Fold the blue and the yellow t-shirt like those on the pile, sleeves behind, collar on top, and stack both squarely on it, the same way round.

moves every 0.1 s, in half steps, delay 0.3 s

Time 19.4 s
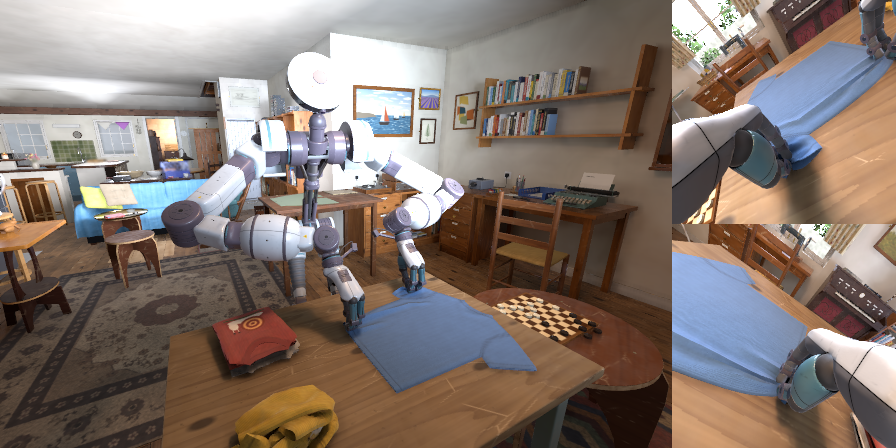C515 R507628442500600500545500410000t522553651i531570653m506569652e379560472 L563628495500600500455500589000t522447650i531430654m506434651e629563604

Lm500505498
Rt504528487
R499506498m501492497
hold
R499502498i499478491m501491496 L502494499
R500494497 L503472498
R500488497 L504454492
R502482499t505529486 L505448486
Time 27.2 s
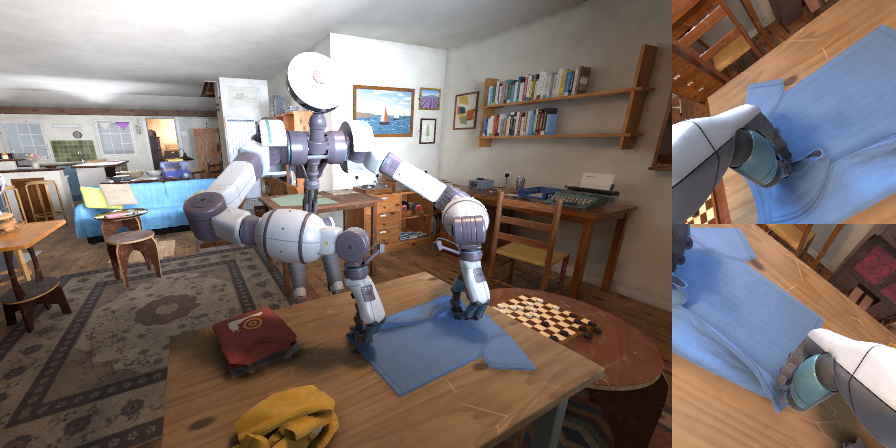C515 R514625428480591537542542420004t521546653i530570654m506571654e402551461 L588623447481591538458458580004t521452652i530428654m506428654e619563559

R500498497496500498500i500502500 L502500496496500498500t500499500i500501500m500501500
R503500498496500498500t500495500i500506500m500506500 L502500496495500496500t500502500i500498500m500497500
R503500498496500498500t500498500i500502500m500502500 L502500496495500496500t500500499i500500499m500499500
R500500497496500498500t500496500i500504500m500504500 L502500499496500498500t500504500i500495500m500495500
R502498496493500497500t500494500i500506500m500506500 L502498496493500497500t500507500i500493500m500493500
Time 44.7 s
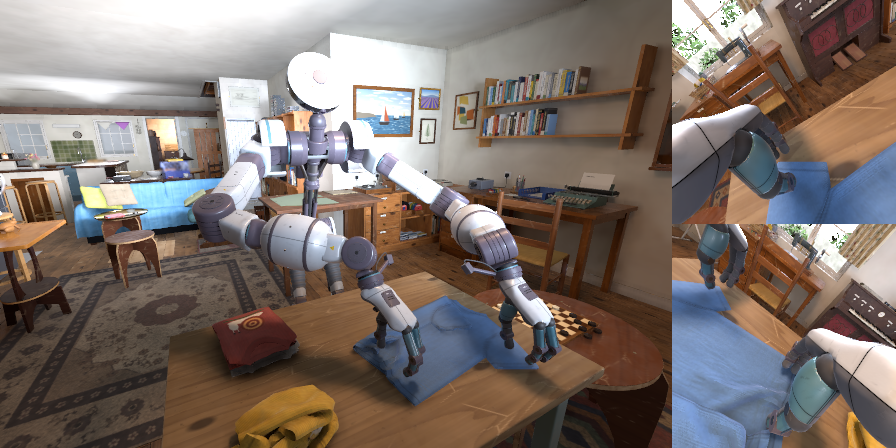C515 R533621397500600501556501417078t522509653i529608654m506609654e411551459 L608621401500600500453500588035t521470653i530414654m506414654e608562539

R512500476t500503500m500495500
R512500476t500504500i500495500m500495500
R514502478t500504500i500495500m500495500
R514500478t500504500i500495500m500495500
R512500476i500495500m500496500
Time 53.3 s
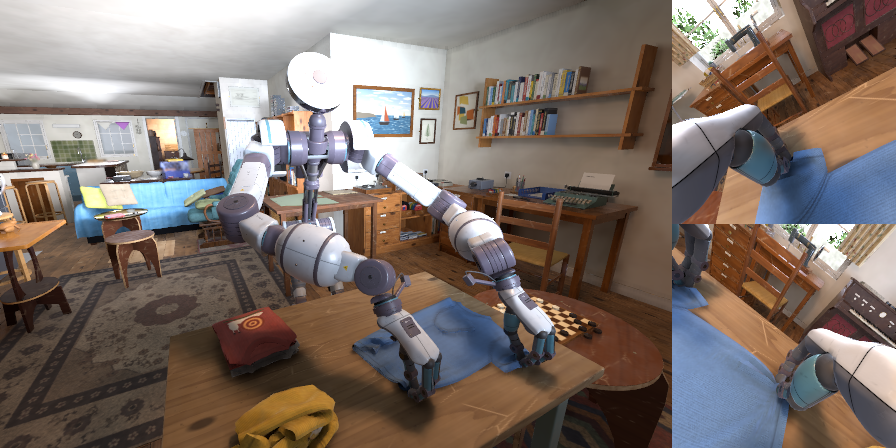C515 R540628381500600500555500416000t523554651i532570654m506566652e426552459 L610627402500600500445500583000t521443649i528431653m506432653e607565540

R498480504 L486458522
R496484505 L484462526
R496486505 L481466529
R495484506 L480468534
R494486509 L475470538500500500500
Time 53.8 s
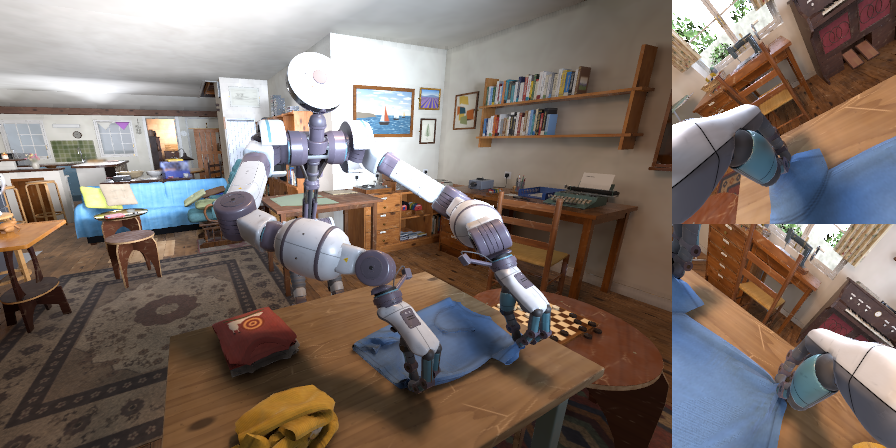C515 R539623382500600500554500416000t523554651i533570654m506566652e424550458 L608614407501600499447501585000t521443649i528431653m506432653e613561545

R494488512496500498500 L473472542496500498500
R494490512492500496500 L473476544492500496500e524498540
R491492514491500494500 L472480547491500494500
R492492516491500494500e467502502 L471484548492500496500
R490496517491500494500e466504505 L469490550492500496500
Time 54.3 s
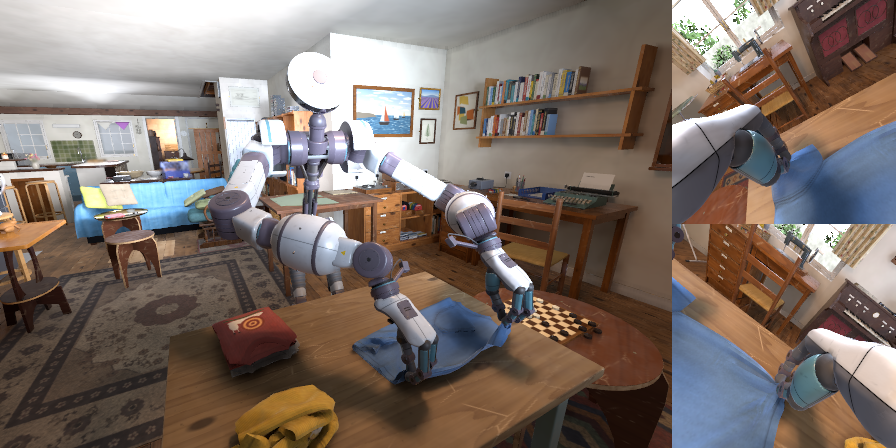C515 R538619384501600497554497416000t523554651i533570654m506566652e419550458 L601606417502600497447504585000t521443649i528431653m506432653e618560554

R490496517493500493500e467508506 L469494550494500495500
R489498518493500493500m501493496e469512508 L469496550494500495500
R487500517491500494500e470512510 L468502551492500496500
R490502517491500494500 L468504548491500494500
R489504518491500494500t503527487 L469510550491500494500
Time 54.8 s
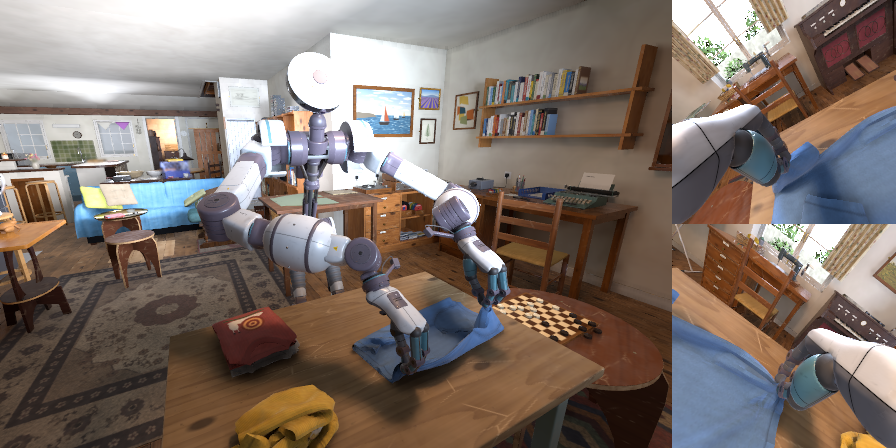C515 R536617388507599489553487416000t523555651i533570654m506566652e410552459 L594602429507599489447514584000t521443649i528431653m506432653e623562565

R490506520491500494500 L470514547492500496500
R490504517491500494500 L471516546492500496500
R490506517491500494500 L475520543493500493500e505508531
R492508516491500494500t503527487 L475526540493500493500
R492512516491500494500 L476526535491500494500
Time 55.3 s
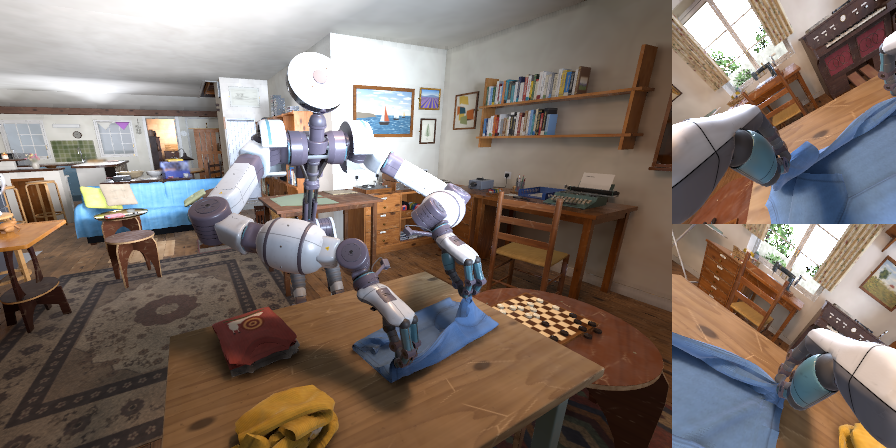C515 R533617392512597481552478417000t523555651i533570654m506566652e404555462 L586604441512597481448523582000t521443649i528431653m506432653e624564574

R491510511491500494500 L479530532492500496500
R491514511491500494500 L484532529491500494500
R494512512491500494500 L484534526491500494500
R495514511491500494500m500492496 L486536522491500494500
R496514508491500494500e488516514 L490538517491500494500
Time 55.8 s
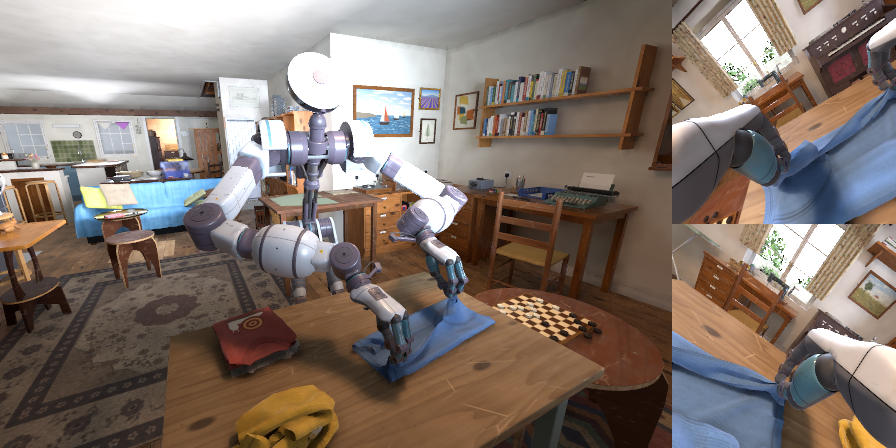C515 R531619395517595473550468420000t523555651i533571654m506566653e398561466 L580610451517595473449532580000t521443649i528431653m506432653e624568583

R496516505491498494500 L492540513491500494500
R498512504491498494500 L496538508492500496500e493514510
R498510504 L498524504495500496500
hold
R500498497
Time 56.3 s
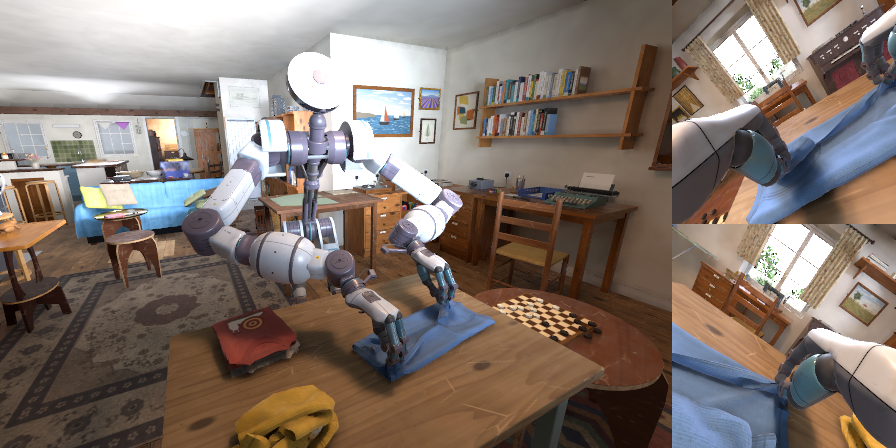C515 R530622397522591465549459423000t523555651i533571654m506566653e395566470 L577619456522591465451542577000t521443649i528431653m506432653e622573589

hold
hold
hold
hold
R500498497 L500498500
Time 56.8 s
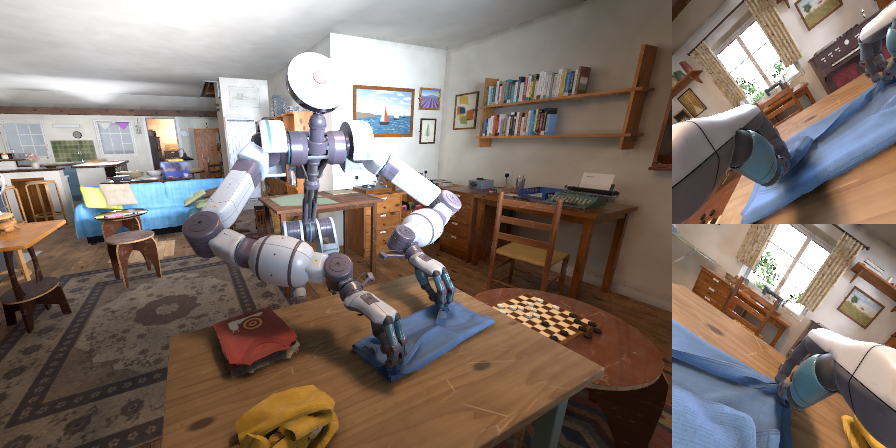C515 R530623398523590463548456424000t523555651i533571654m505566653e394569471 L577622456524590463452544576000t521443649i528431653m506433653e621574589

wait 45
R500500500501502502500 L500500500503500500500i501519492
R498500501504502502500t502520491i496482493m501495498 L498500501504500502500t503483493i501515494m501505498
R500500503504500502500t500503498i497493497m501501500 L498498501505500504500t501499500i501504499m500499500
R497500502504500502500t499492502i498499500m500504502 L500498503505500504500t500511503i500497501m500496501
R497500502505500504500t500486503i500504500m500508502 L500498503504500502500t500517503i500493501m500492501
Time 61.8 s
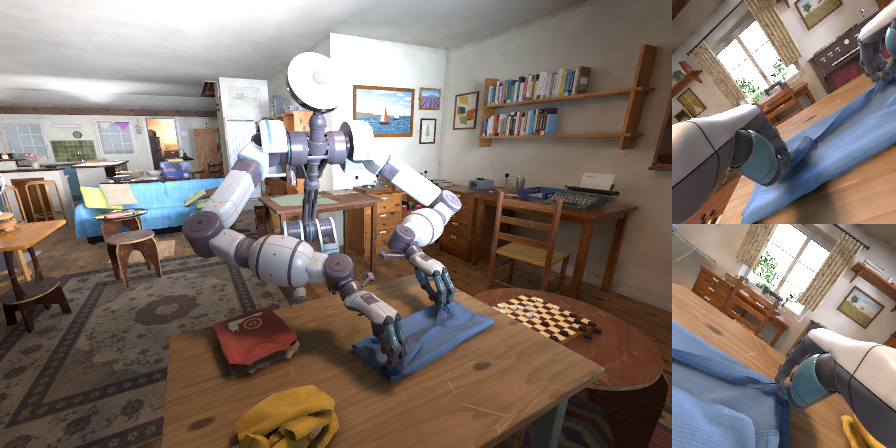C515 R530623397522590464548457423000t523555651i533571654m505566653e394568471 L577622456523590464452543576000t522443649i530432653m506432653e621574589

R498500501505500504500t500489503i500502501m500506502 L498500501504500502500t500512503i500497501m500496502
R500500503505500504500t500490501i500505500m500506500 L498500501505500504500t500509501i500495500m500496501
R500500503505500504500t500498500i500501500m500501500 L498500501505500504500t500503500i500498500
R498498501504500502500t500497500i500504500m500503500 L500498503504500502500t500505500i500495500m500495500
R498500501504500502500t500500499i500502500m500501500 L500498503504500502500t500501500i500498500m500498500
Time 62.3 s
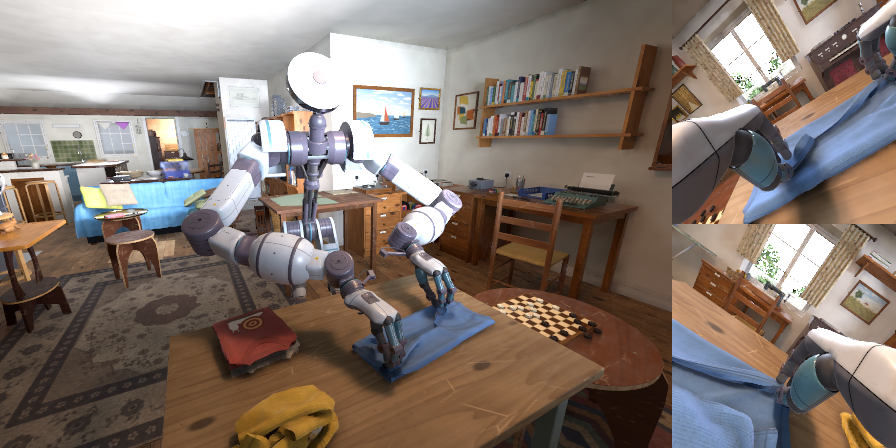C515 R529623398520592468549462422010t521543654i530573655m506574655e395566469 L576622457521592468451539578011t521458653i530427655m506426654e622573588

R498500501505500504500t500496500i500505500m500504500 L498498501505500504500t500504500i500496500m500496500
R500500503505500504500t500499500i500501500m500501500 L498500501505500504500t500502500i500498500m500498500
R500500503504500502500t500496500i500504500m500504500 L498500501504500502500t500505500i500495500m500495500
R498500504505500504500t500494500i500506500m500506500 L500500503505500504500t500507500i500493500m500493500
R495498506508500504500t500492500i500508500m500508500 L496498508508500504500
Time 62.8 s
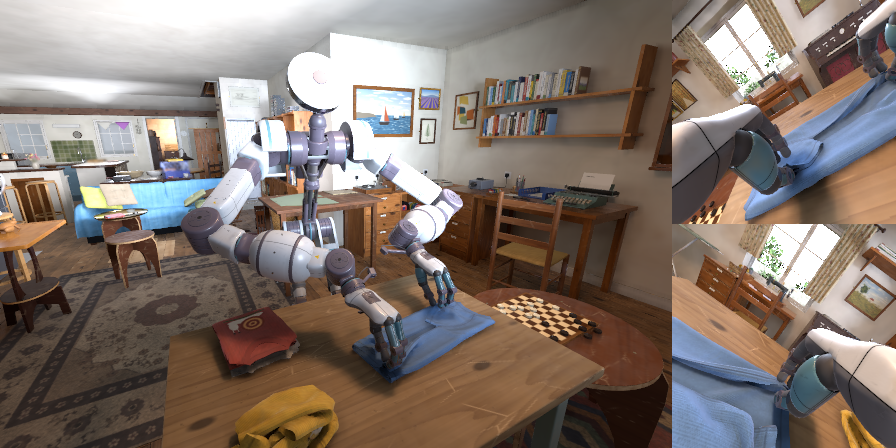C515 R529623399518594471550466420018t521539653i530577654m506577655e395564468 L576621458518594471450534580020t521462653i530422654m506422654e622573588

R491498511509500506500t500499500i500501500m500501500 L492500513509500506500t500501500i500499500m500499500
R491500514510500507500t500499500i500501500m500501500 L491500514509500506500t500502500i500498500m500498500
R492500516510500507500t500498500i500502500m500502500e499478491 L491500514510500507500
R492500516512500506500 L491500514512500506500m500498500
R491500514512500506500t500499500i500501500m500501500 L492500516512500506500m500499500
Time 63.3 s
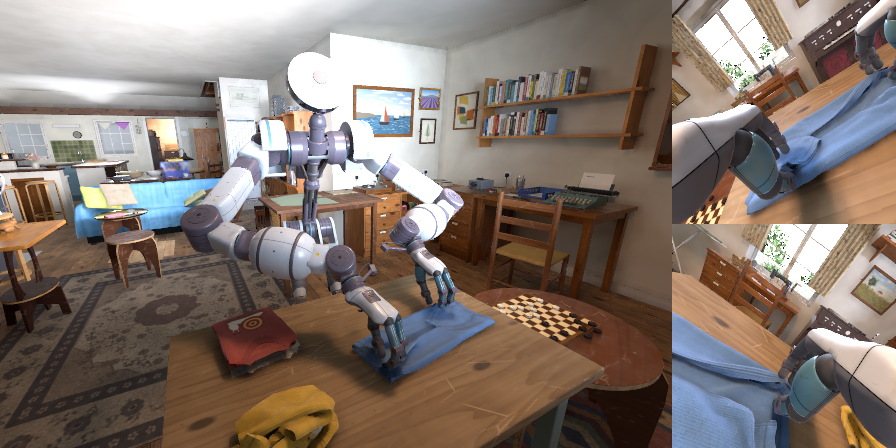C515 R527623401514596477551473418030t521533653i530583655m506583655e395561467 L574622460514596477449527581032t521468653i530416654m506416654e623572587

R492502516510500507500t500498500i500501500m500501500 L490500517512500506500
R492500516510500507500m500501500 L491498514510500507500
R492500516512500506500 L491498514510500507500
R489498515509500506500 L492498513509500506500
R482482520508500504500 L493484515508500504500e509486496
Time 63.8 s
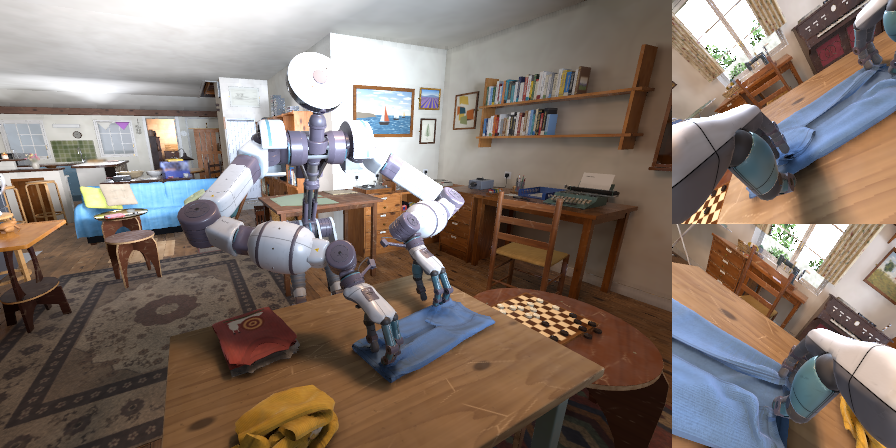C515 R524624406508599487553485416034t521531653i530586655m506586655e395557465 L571622464508599487447515584036t521470653i530414654m506414655e623570587

R476464528508500504500 L493466517508500504500e512480496
R472454533505500504500 L494458519e513478498
R473454534505500504500 L496458518505500504500
R472456533505500504500e470472497 L497460520507500503500
R473454532505500504500e472468498 L496458518507500503500
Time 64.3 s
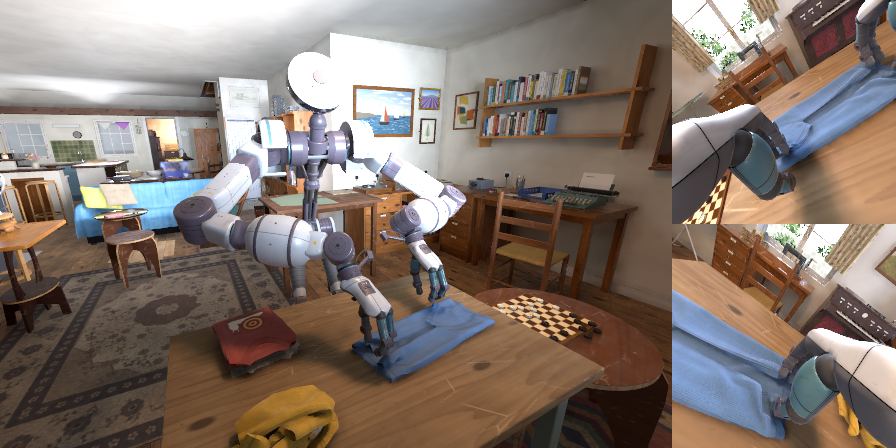C515 R520620411504600494553493416036t521530653i530586655m506587655e392554464 L569618468504600494447507584036t521470653i530414654m506413655e625568586

R472456533508500504500e473472500 L496460518505500504500
R475458530e477476499 L496462515505500504500
R484474519504500502500 L497478512
hold
hold
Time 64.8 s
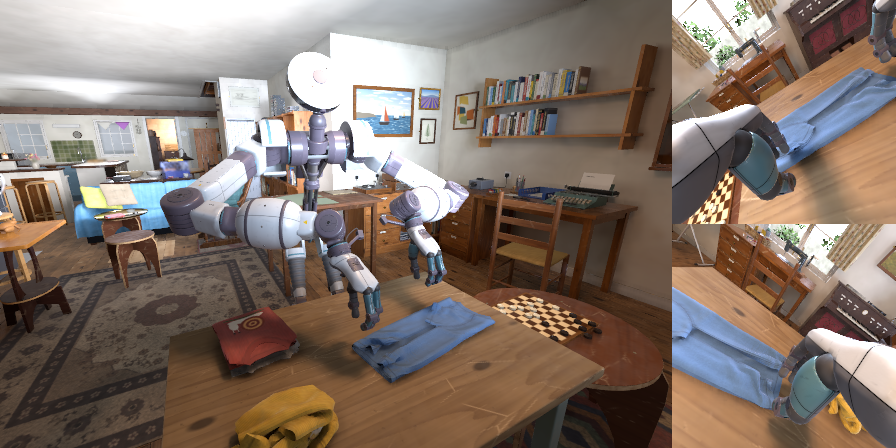C515 R512607421501600499553498415036t521530653i530586655m506587655e382546464 L568606474501600498447502585036t521470653i530414654m506413655e628562586

hold
R499502496500488500500i500501500 L490500470500512500500t500501500
R498504494500474500500 L479500441500524500500
R497506490500468500500 L473502426500528500500
R496508488500468500500 L473504426500530500500
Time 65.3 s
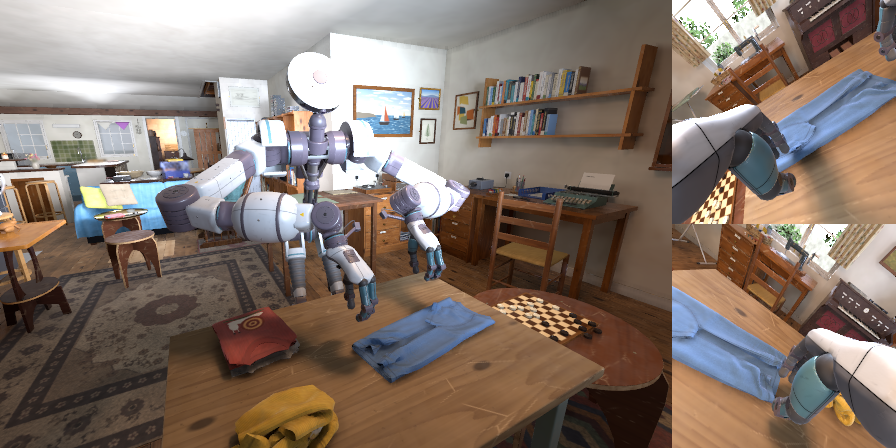C515 R511605423500600500554500416036t521530653i530586655m506587655e381545464 L568604475500600500447500585036t521470653i530414654m506413655e628562585

R497508490502470499500 L474502427500530500500
R500506493502470499500t501499500m500501500 L476502429498530501500i500499500m500499500e486498451
R500506493500470500500 L476502429498530501500e485496452
R499506491500470500500 L474502427498530501500e481498450
R497506490502470499500 L474502427498528501500e480498448
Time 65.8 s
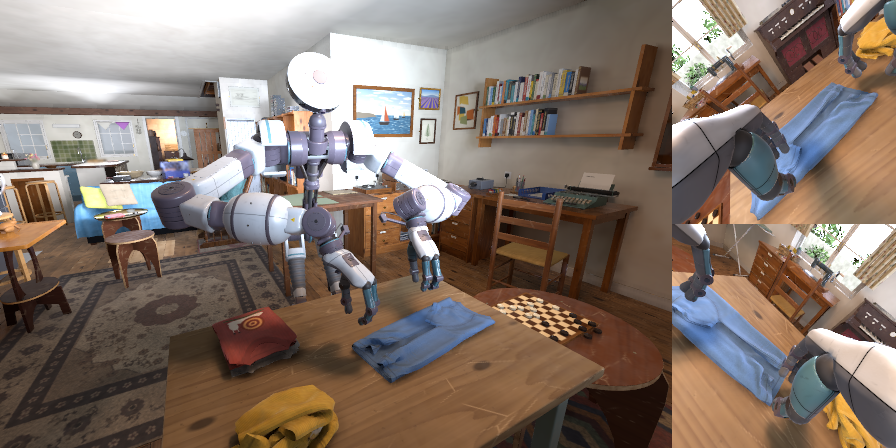C515 R510607420500600500575500434037t521530653i530587655m506587655e378542464 L561605455501600501472499596037t521471653i530414654m506413655e624564571

R496508491502468499500 L474502427498528501500
R497508492502468499500 L474502427498530501500
R499506491500470500500 L476502429498530501500
R499506491500470500500e508492494 L476502429498530501500
R499506491500470500500e511494495 L474502430498528501500
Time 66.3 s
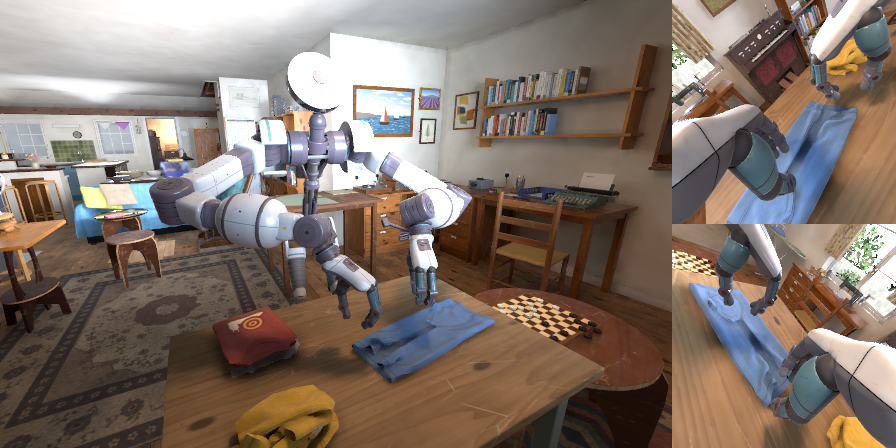C515 R510608418500600500590500456038t522529653i530587655m506587655e378539464 L555605438501600501496499600038t521471653i530413654m506413655e619563559

R503510493502470499500e515502494 L474508444498528501500
R507516500502470499500 L475516459498530501500
R508516501500470500500 L475522469498530501500
R508512501500470500500 L474518467498530501500
R507514500500470500500 L475520469500530500500
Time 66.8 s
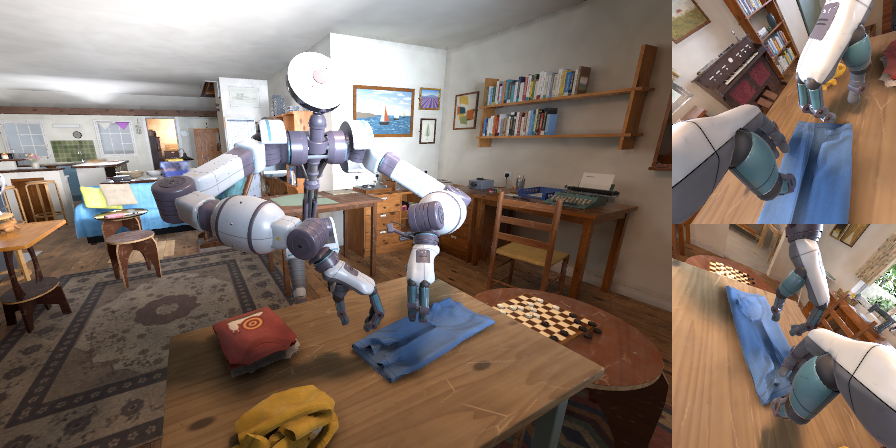C515 R510611416500600500599500486038t522529653i530587655m506588655e382539462 L547607419501600500526499597038t521471653i530413654m506413655e611562543

R507516500500470500500 L474522467500530500500
R509516499501470502500 L474520467498530501500
R510514500501470502500 L474520467498528501500
R508514501500470500500e534506493 L477520468500528500500
R507516500500470500500 L475518469500530500500
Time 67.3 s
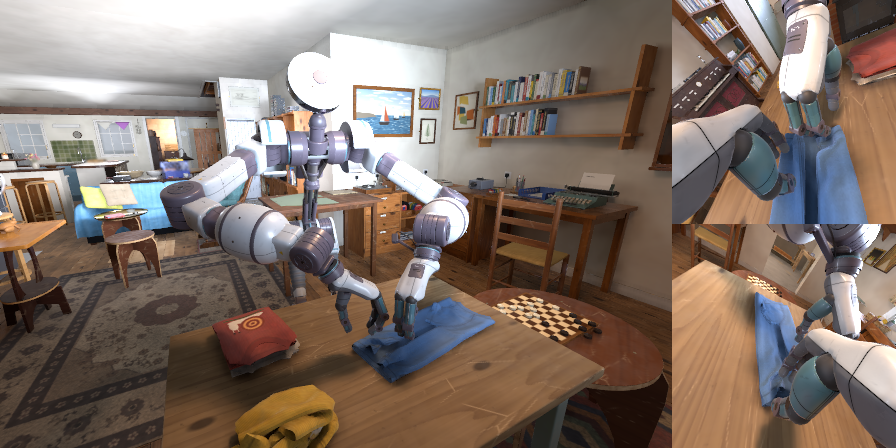C515 R512614416500600500599500511038t522529653i530587655m506588655e387543461 L541612411501600500549500587038t521471653i530413654m506413655e605562535

R506514498500470500500 L474518467500530500500
R508516501501470502500 L474520467501530502500
R510514500500470503500 L475520466500530500500
R509514499498472501500 L477518468500528500500e449490458
R506508501500482500500 L484512482500516500500e470490472
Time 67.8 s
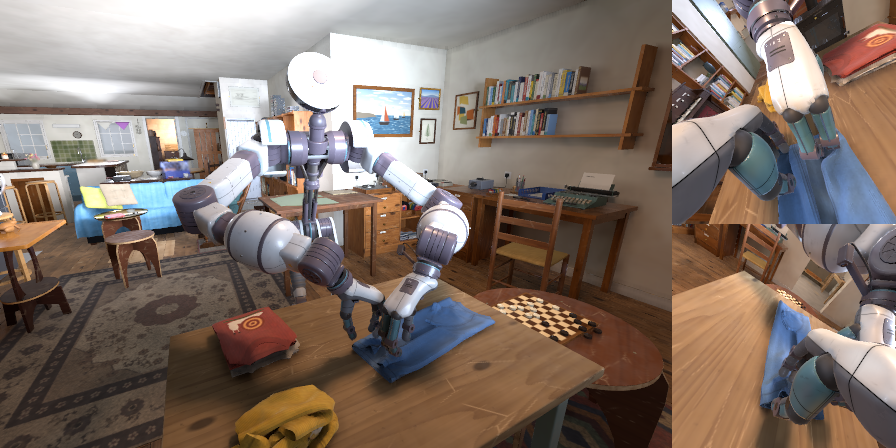C515 R514619417500600500591499541038t522529653i530587655m506588655e399546459 L533618402500600500573500568038t521471653i530413654m506413655e592561522

hold
hold
hold
hold
hold
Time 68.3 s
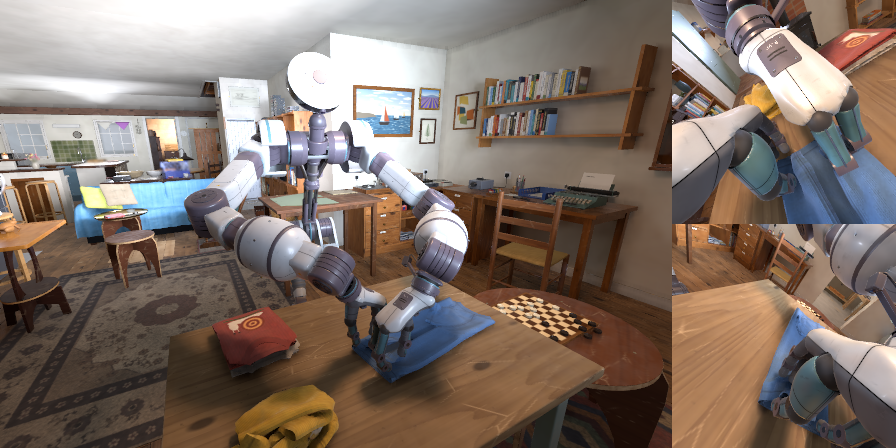C515 R516621417500600500583500556038t522529653i530587655m506588655e405548459 L530621396500600500583500556038t521471653i530413654m506412655e585560515

R499502498
R499502498
hold
hold
R500510500 L500510500
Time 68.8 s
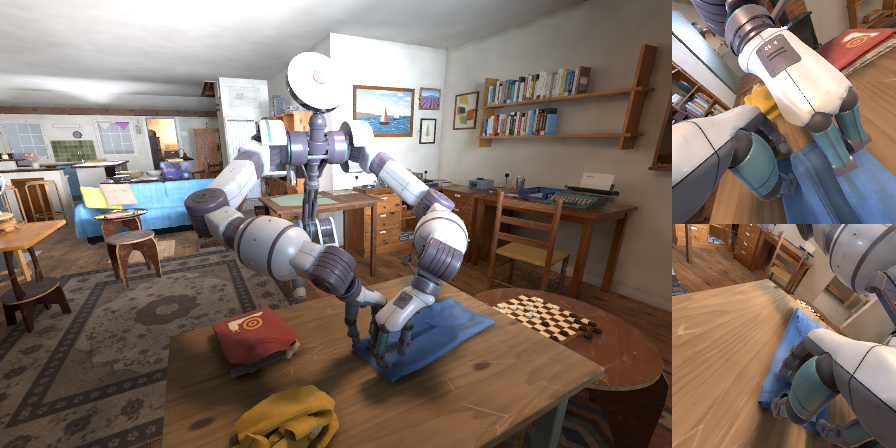C515 R516621417500600500583500556038t522529653i530587655m506588655e405548459 L530621396500600500583500556038t521471653i530413654m506413655e585560515

R501518502 L500520500
R501524502 L500526500
R503522500 L499522498
R501518502 L500518500
R500514500 L500514500
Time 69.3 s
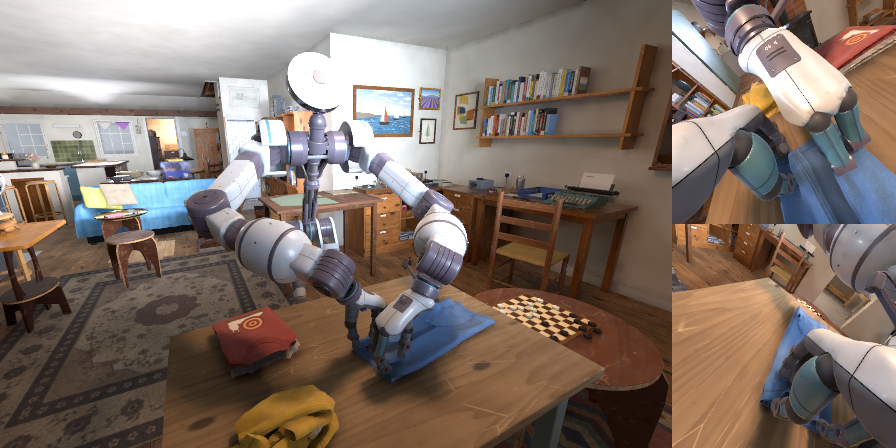C515 R516624417500600500583500556038t522529653i530587655m506588655e406549459 L530624397500600500583500556038t521471653i530413654m506413655e584561516

R500512500 L500512500
R500512500e502498499 L498512501
L500510500
R499510498
Lt501501500
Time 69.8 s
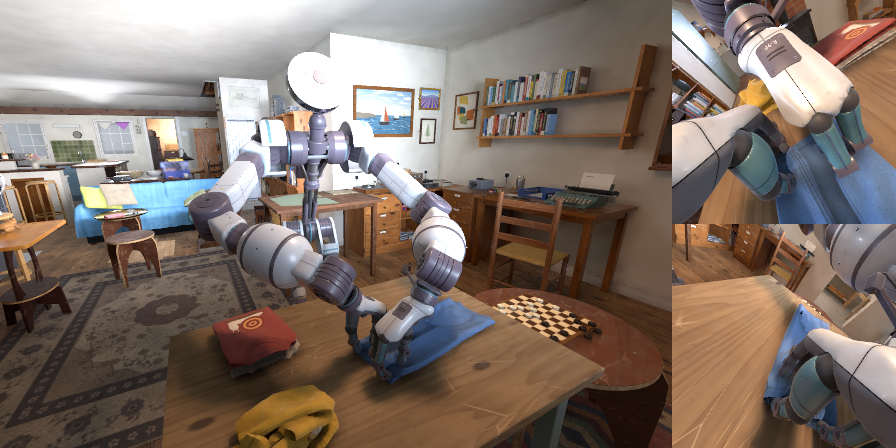C515 R516627417500600500583500556037t522529653i530586654m506587654e406550460 L529627397500600500583500556038t521471653i530413654m506413654e583563516

hold
Rt500502500i499500500m500499500 Lt501499500i500501500m500501500
Rt500507499i500497500 L503508500t501496500i500502500
R500510500t501515497i500492498m500496499 L504508502t502486497i499508498m500504499
Rt502526493i500484496m500492498 Lt503474493i499516496m500508498
R500510500t503530490i499479494m500489497 L503508500t504467489i499521494m500511497
R502508499t503524491i499482495m500490498 Lt503475491i500516495m500509498
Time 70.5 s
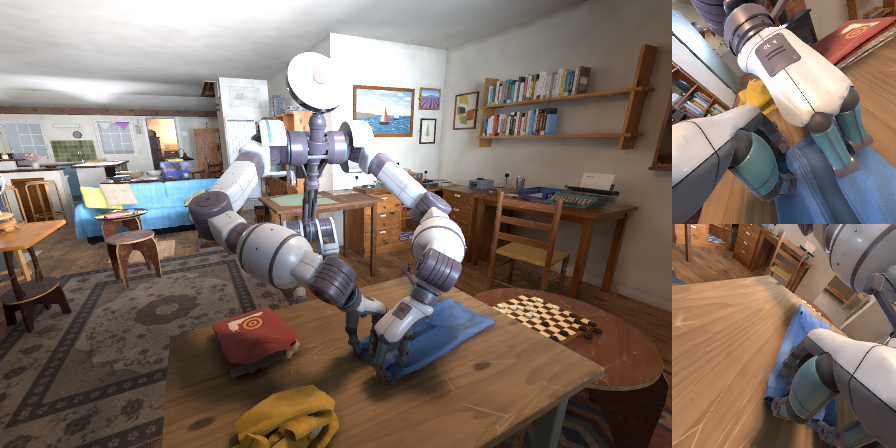C515 R516627417501600500583499556033t522532653i530585654m506586654e406550459 L530627397500600500583500556035t521470653i530414654m506414654e583563516

Rt502515494i500487496m500493498 L503502500t502483494i500512496m500507499
R500504500t501512496i500488497m500495500 L504502502i500513496m500505499
Rt501510497i500489497 Lt502484494i500514496m500505500
R503506500t501508498i500490498 L503502500t501486495
Rt500506499i500491498 Lt501488496i500513496
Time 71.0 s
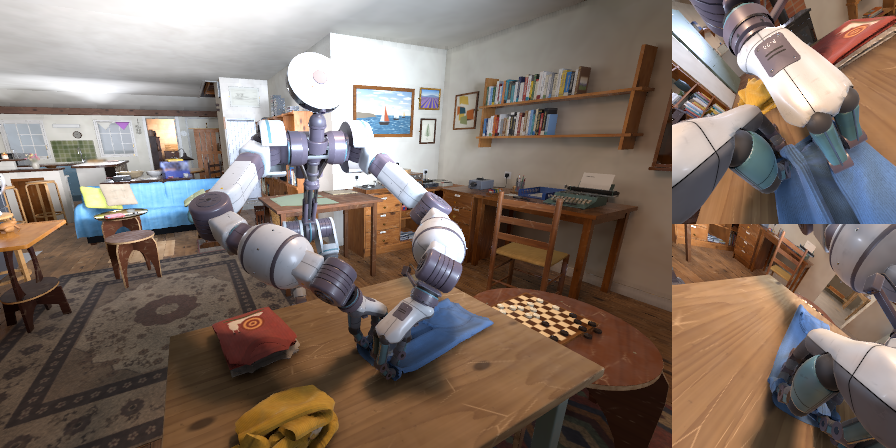C515 R517628417500600500583500556000t523553648i530573652m506573651e407550459 L530628397500600500583500556001t523448648i530426652m506426651e583563516

Rt500505499i500492498m500499500 L503502500t501489496i499513496m501504499
R502508503t500507498i499491497m500498500 L503504500t501487495i499514496m501505499
L503504500t501486495
Rt501511496i500490497m500497500 L503504500t502482493i500517494m500506498
R503508500t503521491i500483493m501494498 L503504500t502477491i500519493m500507498
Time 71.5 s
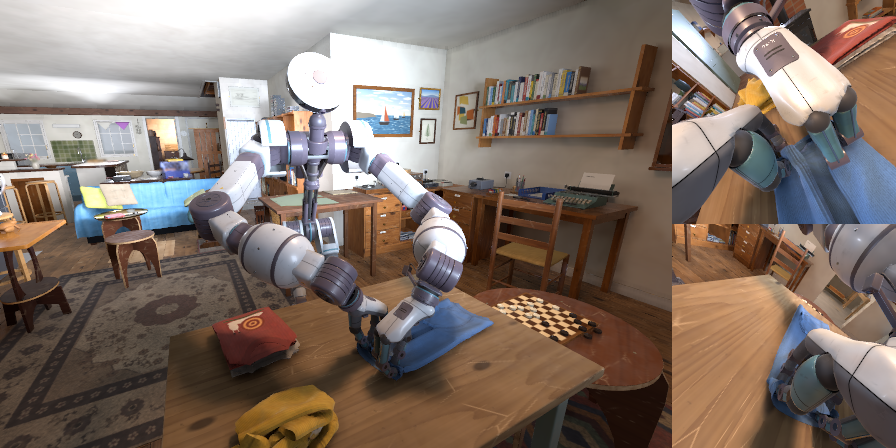C515 R517628417500600500583500556000t522552650i530572653m506571651e407550459 L531628397500600500583500556000t523448649i530427653m506428652e584563517

R504508502t503523490i500482493m501494498 L503504500t502477490i500520492m500508497
Rt503524490i499481493m501494498 L506504501t502476489i499521492
R502508503t503524489i499481492 Lt502475489m500509497
Rt503525489i499480492m500494498
R504508502t503526488i499479491 L503504500i499522491m501509497
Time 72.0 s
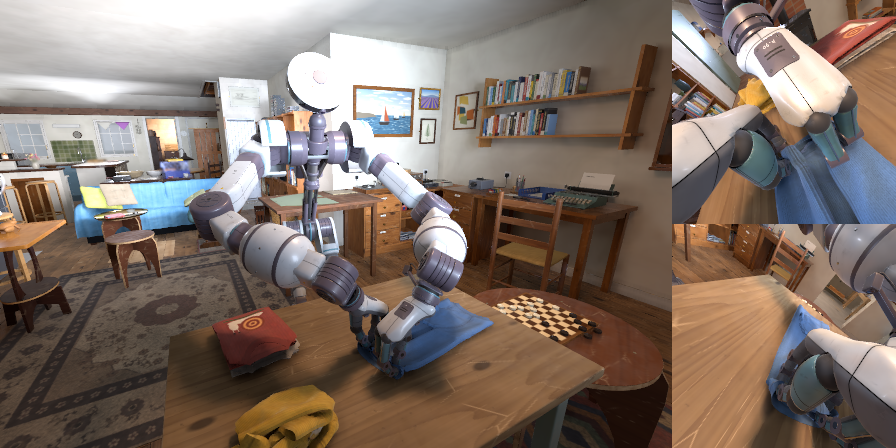C515 R518628418500600500583500556000t523552650i530571653m506568651e407550459 L531628398500600500583500556000t523448650i531427654m506429653e584563517

Rm500494497 Lt502474488i499523491m501509496
Rm500494498
Ri498478491
Rt503526488 Lt502473488i499523490m501510496
hold
Rt504527488i501477491
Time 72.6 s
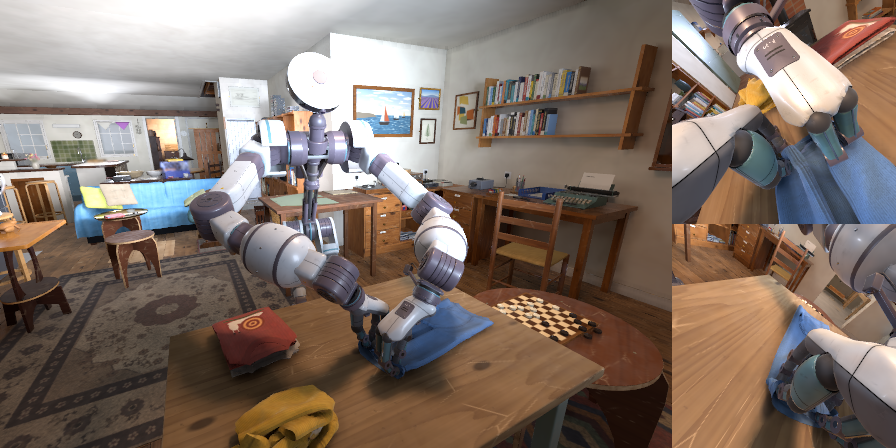C515 R518627418500600500583500556000t523552650i530571654m506565651e407551459 L531628398500600500583500556000t523448651i530428654m506430653e584563517

Rm501495498 Li498524490
Lt502472487
Rt503528487i498477490m501494497
Lm500510495
Rt503528487 L503504500
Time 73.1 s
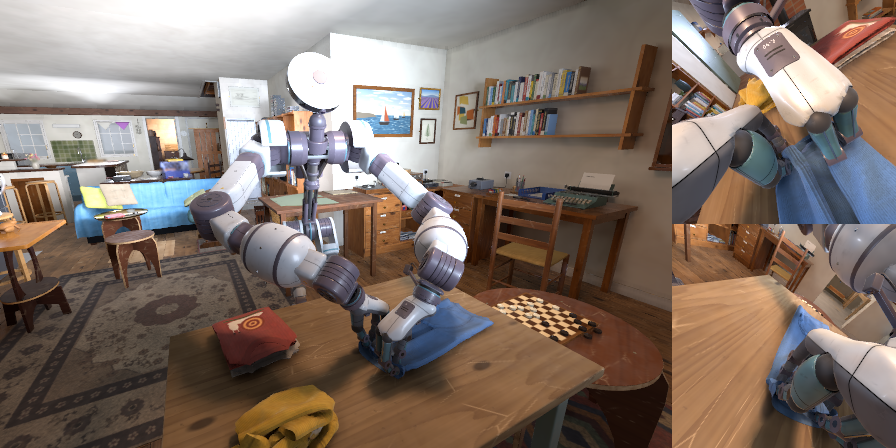C515 R518627418500600500583500556000t522552651i532570654m506565652e408550459 L531627398500600500583500556000t524448651i531428655m506430653e584563517

R501500502500500503500 L506496501498500501500
R502488503498500504500 L506484501498500504500
R505480504496500505500m500493497 L507476503
R505474504496500505500 L505472504498502504500
R504474505498500504500 L505472504498502504500m501510496
R505474504498500504500i496477490 L502474503498500504500
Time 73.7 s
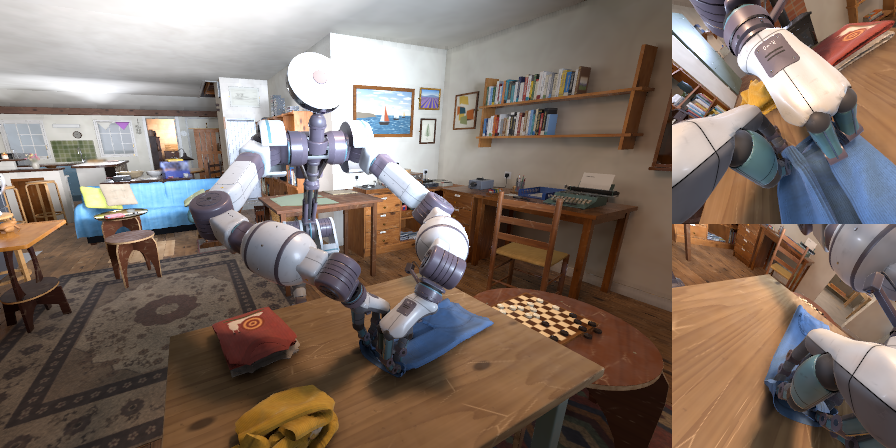C515 R519626418498600499583502556000t523553651i533570654m507565652e407550459 L532625398498600499583502556000t524448651i531427655m506431653e586564518

R505474504498500504500 L504474502498500504500
R504476502498500504500e503478493 L505476504498500504500i498525489
R501486502t503528487 L504486502
hold
Li505525490
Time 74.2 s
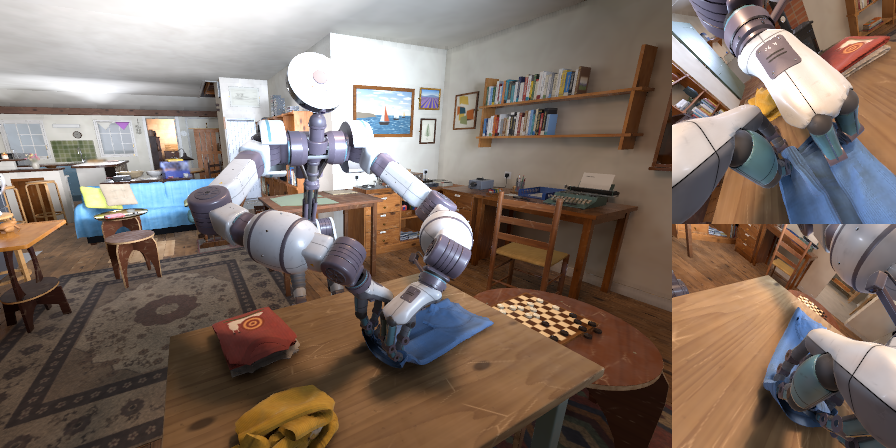C515 R520618419494600496583507555000t522553651i535569654m506565652e407544457 L533617399495600496583506555000t523448651i529427655m506432654e590562520

Rm501492496 L499500498
Ri494477490
Lt502471486
R501500502 Lm501509495
R502500503t503527487i489484492m500491496
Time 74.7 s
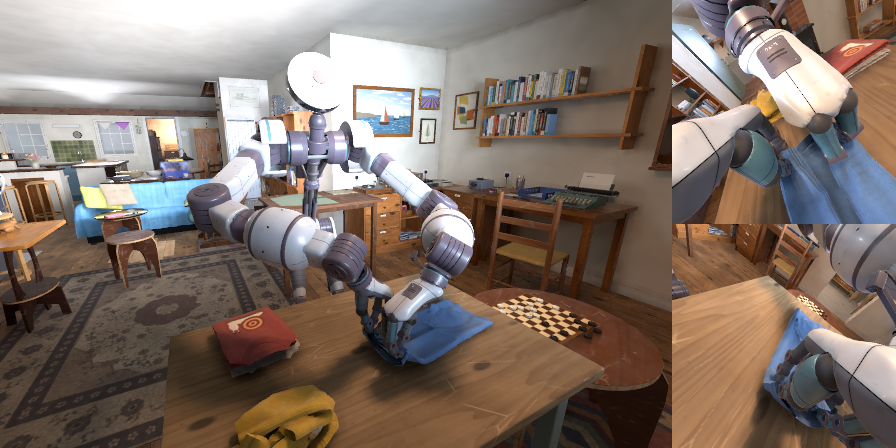C515 R520617419494600496583507555000t523554651i537568654m506566653e407543457 L533617399495600496583507555000t524448651i531428655m506433653e590562520

hold
Rt504527487i491482492
Ri497478490m501489495
hold
hold
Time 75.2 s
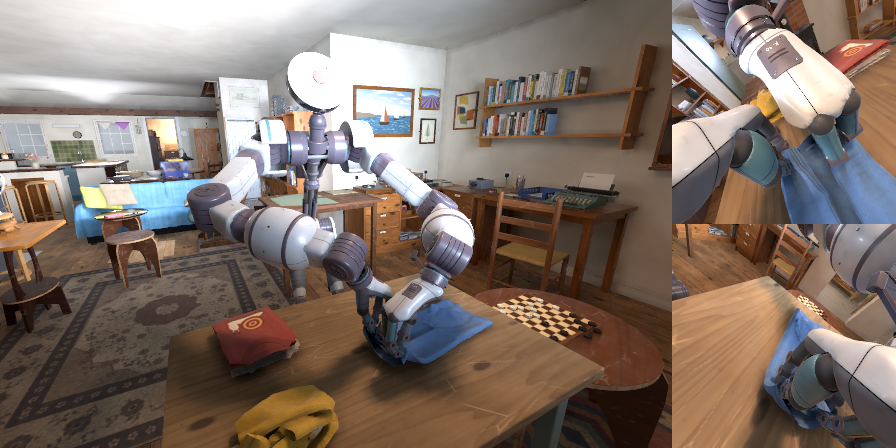C515 R520617420494600496583507555000t517556650i531568654m505568654e407543457 L533617399495600496583507555000t525448651i531428655m507433653e590562520

Rt510528487
hold
Rm502488494
hold
Rt510528487
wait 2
R510472507496500505500 L513472508496500505500e526494516
R523444515493500510500 L526446518493500510500e544492530
R531438519491500511500 L534440523491500511500
